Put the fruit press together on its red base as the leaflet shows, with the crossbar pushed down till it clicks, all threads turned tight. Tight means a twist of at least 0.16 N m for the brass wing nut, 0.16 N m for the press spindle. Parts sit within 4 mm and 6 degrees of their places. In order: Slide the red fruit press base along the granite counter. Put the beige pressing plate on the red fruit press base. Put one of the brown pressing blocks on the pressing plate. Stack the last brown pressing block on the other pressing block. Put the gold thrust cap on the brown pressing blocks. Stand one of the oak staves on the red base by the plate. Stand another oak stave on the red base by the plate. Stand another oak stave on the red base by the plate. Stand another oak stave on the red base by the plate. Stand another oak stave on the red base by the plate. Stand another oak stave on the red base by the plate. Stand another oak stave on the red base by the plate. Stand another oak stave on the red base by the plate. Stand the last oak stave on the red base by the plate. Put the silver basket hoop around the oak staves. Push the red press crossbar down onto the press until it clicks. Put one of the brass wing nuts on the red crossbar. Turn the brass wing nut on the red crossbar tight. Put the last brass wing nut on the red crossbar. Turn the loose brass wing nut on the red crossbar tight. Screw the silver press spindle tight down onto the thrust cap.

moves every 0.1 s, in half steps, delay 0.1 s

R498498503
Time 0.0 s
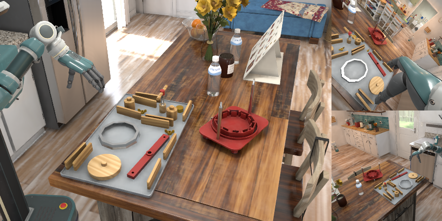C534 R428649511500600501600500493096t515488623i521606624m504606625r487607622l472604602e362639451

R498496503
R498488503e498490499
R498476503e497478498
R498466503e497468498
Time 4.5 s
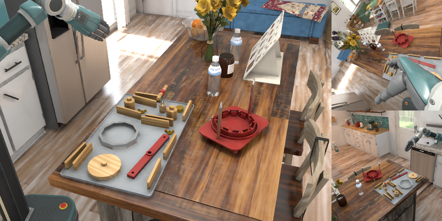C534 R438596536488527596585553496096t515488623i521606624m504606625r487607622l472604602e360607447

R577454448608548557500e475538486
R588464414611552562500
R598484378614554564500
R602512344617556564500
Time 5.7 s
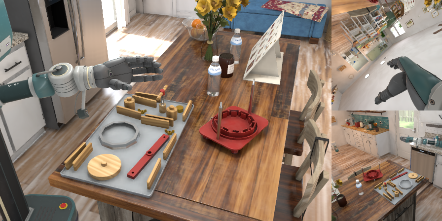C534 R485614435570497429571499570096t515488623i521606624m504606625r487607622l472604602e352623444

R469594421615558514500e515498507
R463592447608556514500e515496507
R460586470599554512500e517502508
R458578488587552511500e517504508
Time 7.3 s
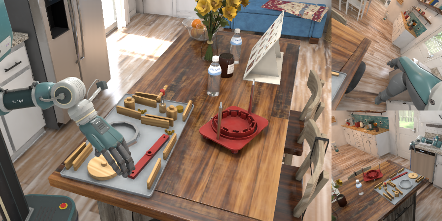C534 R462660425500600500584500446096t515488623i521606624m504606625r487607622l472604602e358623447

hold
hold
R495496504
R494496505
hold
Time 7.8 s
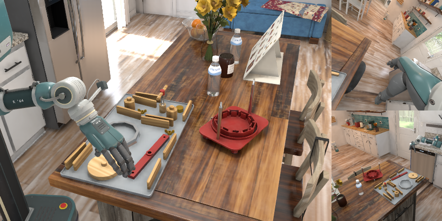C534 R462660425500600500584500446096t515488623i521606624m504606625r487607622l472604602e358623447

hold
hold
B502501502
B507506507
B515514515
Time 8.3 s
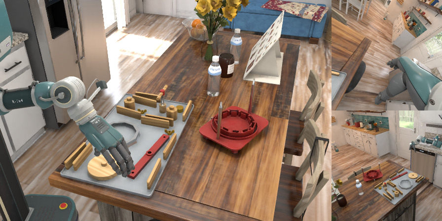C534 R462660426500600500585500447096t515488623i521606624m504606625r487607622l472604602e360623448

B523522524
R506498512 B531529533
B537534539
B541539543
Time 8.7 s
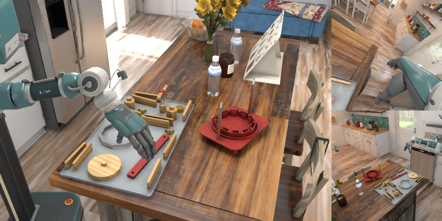C534 R484660449500600500589500454096t515488623i521606624m504606625r487607622l472604602e384623464

B544542546
B545543548
B545543548
B543542546
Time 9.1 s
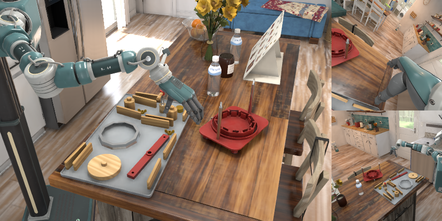C534 R520660492500600500594500467096t515488623i521606624m504606625r487607622l472604602e418623493

B541539543
B536535538
B531529533
B524522525
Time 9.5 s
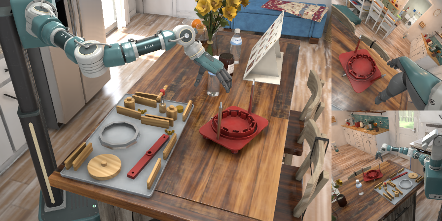C534 R545660535500600500598500479096t515488623i521606624m504606625r487607622l472604602e442623521

B517515517
B508507508
hold
hold
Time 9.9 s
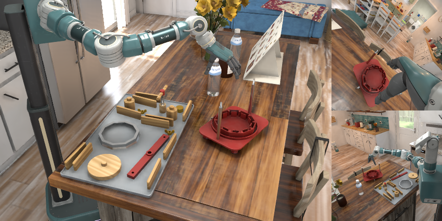C534 R553660550500600500599500483096t515488623i521606624m504606625r487607622l472604602e448623529

R496504502500506500500t500503501i500497501m500497500r500497500l500498501 B500500500
R500514510500510500500t500508501i500492501m500491500r500491500l500494503
R500530513500512500500t500512501i500489501m500488500r500488500l500492504
R498542506500514500500t500512500i500488500m500488500r500488500
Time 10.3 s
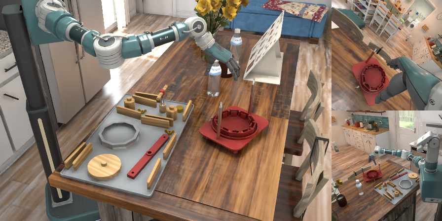C534 R552662550500600500598500478092t515493624i521600626m504601625r488601622l472601604e449625530

R496546499500512500500t500511500i500489500m500488500r500488500l500496502
R494548498500510500500t500512500i500489500m500488500r500488500l501493503
R494548501498510499500t500514500i500488500m500488500r500488500l501489503
R496548505500510500500t500513500i500489500m500488500r500488500l501484502
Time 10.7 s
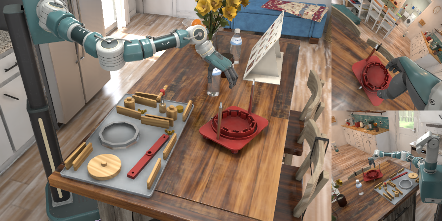C534 R552673550500600500595500469063t515508624i521585626m504586625r488586622l472593608e449628531

R498546503500510500500t500503500i500499500m500499500r500495500l500490501
R496546502500510500500t501516498i500492499m500495499r500495500l500492500
R496546502500508500500t500501500i500496500m500496500l499500500
R496546502500506500500t500502500m500495500l500497500
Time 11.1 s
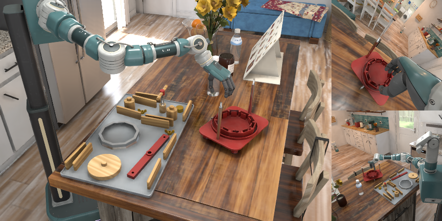C534 R552684550499600500593501462042t516521624i521577625m504578625r488577622l473579610e449632533

R497548500498506499500t500505500i500496500m500498500
R497546500498506499500t500499500i500499500m500499500
R496546502500504500500i500501500e508510513
R496544502501504498500i500502500e506512512
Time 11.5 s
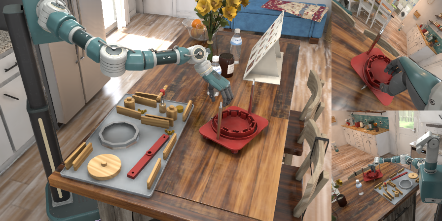C534 R552695550500600500591500458036t516523624i521573625m504575625r488575622l473577609e450636535

R496534502
R496526502
R496512502
hold
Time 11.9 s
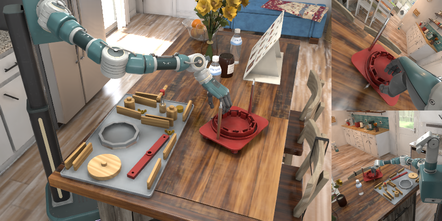C534 R552702550500600500590500457040t515520624i521574625m504574625r488575622l473577609e450638536

hold
R497498500
hold
R496500502
R497510500499500502500
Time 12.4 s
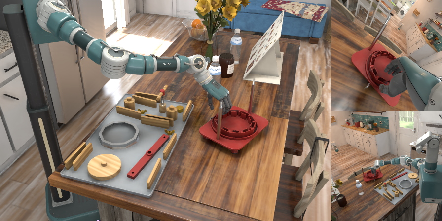C534 R552702550500600500590500457040t515520624i521574625m504574625r488575622l473577609e450638536

R498522499498500503500
R498532499498502503500
R499532502
R496524502500500500500
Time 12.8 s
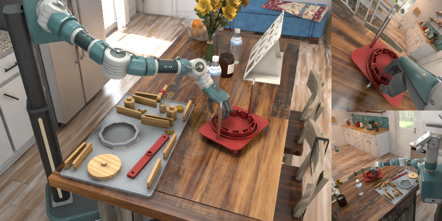C534 R552709549498600499590501456040t515520624i521574625m504574625r488575622l473577609e451640539

R496516502
R496508502
hold
hold
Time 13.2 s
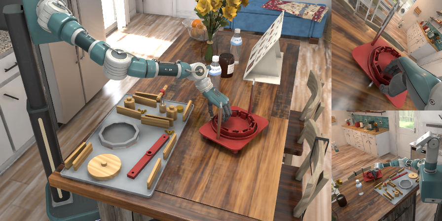C534 R552711550498600499590501457040t515520624i521574625m504574625r488575622l473577609e451642540

hold
R490496503
R486496505
R484498505
R485498506
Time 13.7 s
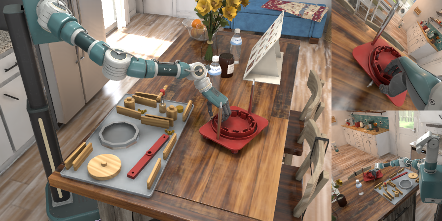C534 R551711550498600499590501457040t515520624i521574625m504574625r488575622l473577609e450642539

R484498508
R482498507
R480500507
R477500510i500497500
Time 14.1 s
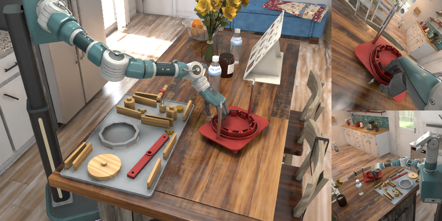C534 R549711551499600499590501457043t515520624i521578626m504578626r488576622l473577609e448641536

R473500512i500495500m500494499
R468500513i500492499m500491498r500496499
R465502513i499489499m500488498
R462502517i499485498m500484497r500491499
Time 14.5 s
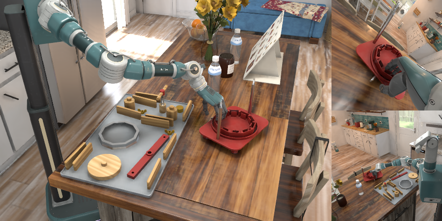C534 R547711552500600499590500457051t515519624i523585626m504586627r487583622l473577609e446641533

R461502515i497484498m500479496r500487499
R459504517i497481498m500476496r501484498
R459504517i497480497m501473494r501482498
R463504515i497478497m501470493r501480497
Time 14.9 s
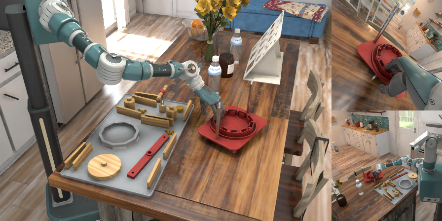C534 R544711553500600499591499458051t515519624i522583626m503588627r487585622l473577609e444640530

R469504514i498477496m501469492r501479497
Ri498478496m501468491r501479496
Ri498479496m502469490r501480496
Ri498481496m502470490r501482496
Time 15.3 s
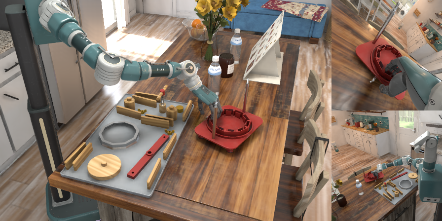C534 R542711553500600498591500458043t515519624i521575625m503580626r487577622l473577609e443640530

Rm502472489r501484496
Rm502474489
Ri499488496m502475489r500489497
Ri499490497r500491497
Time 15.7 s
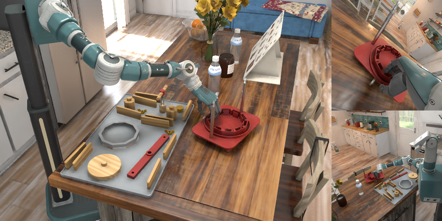C534 R542711553499600499591500457036t515520624i521568625m503573625r488570621l473577609e443640530

Ri499492498r500493498
Ri499494499r501495499
Ri499496499m501479491r501496499
Ri498498499m501480491r501497500
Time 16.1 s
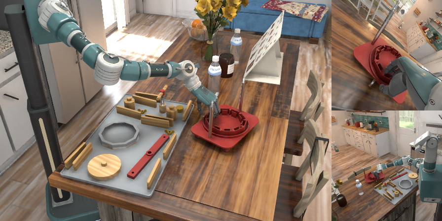C534 R541711553499600499590500457035t515520624i521567624m504572624r488568620l473577609e444640530

R484500511i498499499m501480492r500498500
R480500513i498500500m501481492r500499500
R476500515i499501500r500501500
R473500515i499501500m502480492
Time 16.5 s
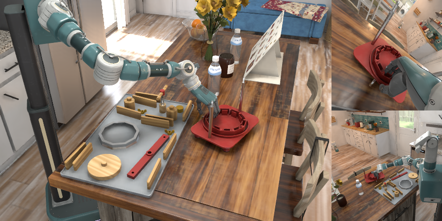C534 R540711554499600499590500457037t515520624i520570625m504574625r487571621l473577609e443640529

R471502515r501499500
R471502515i499499499r501498500
R473502515i498497500
Rm500473490
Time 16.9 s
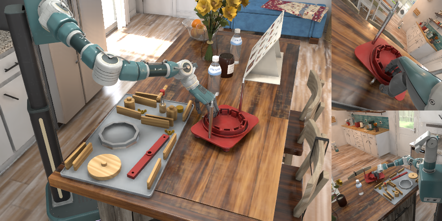C534 R539711554500600498590500457042t515520624i521575625m505579626r488576622l473577609e442640528

hold
Rm500472489r500495499
Rm501471489
Rr500495499
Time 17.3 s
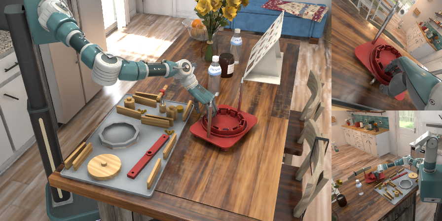C534 R538711554500600498590500457042t515519624i521574626m504578626r488575622l473577609e442640528

R488504509500500503500m501470488
R498502503500498503500i498497499m500470488
R505498496500496503500
R510488493502496501500m500473488
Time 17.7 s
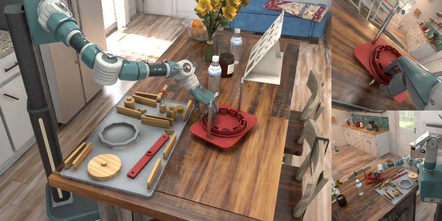C534 R540711553498600499591501459037t515519624i520572625m505571625r488571621l473577609e443640529

R506468495500496500500i500500499r500502500e512484504
R494446501i501502500m500483491r500503501e503476492
R486444505i501503500m499498498r500504501
R488458506i501502501m500519509
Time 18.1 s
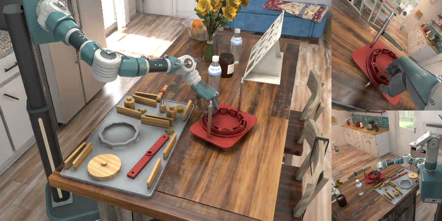C534 R539702553499600499592501461027t515519624i520573625m505550615r488574622l473577609e443636527

R492476504m499522510r500501500
Rm499518507
Rm499509503
hold
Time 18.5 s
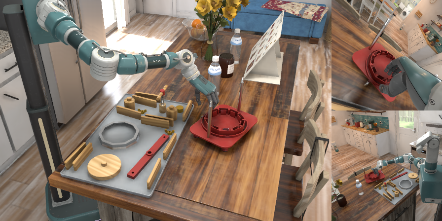C534 R539699553498600499592501461039t515520624i521574625m504573625r488575622l473577609e442635527

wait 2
Ri500501500
Rt499497501i500504501m500497498
Rt499488502i498514502m500483489r500489496l501496499
Rt499477501i496524500m501473471r501473480l504476491
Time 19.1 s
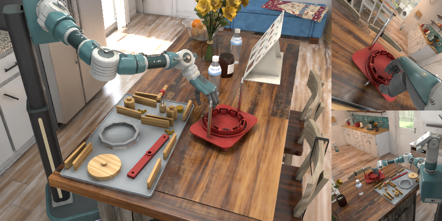C534 R539699553498600499592501461043t515516625i520579627m504569622r488573621l473576609e443635527

Rt500473498i495526497m502476461r502467459l506463473
Rt500480497i496518497m502486465r502479454l505468457
Rr501491468l502485460
Rm500498492l500498477
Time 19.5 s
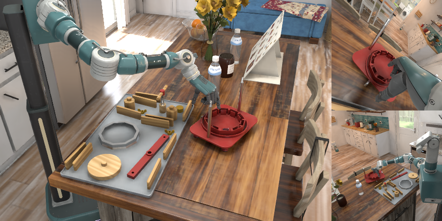C534 R539699553498600499592501461070t514489623i515605624m506544580r490541573l479538569e443635527

Rt501499500m500500494r500500497l500501492
Rt501499500r500500498l500501497
Rr500500498
Rr500500498l501500499
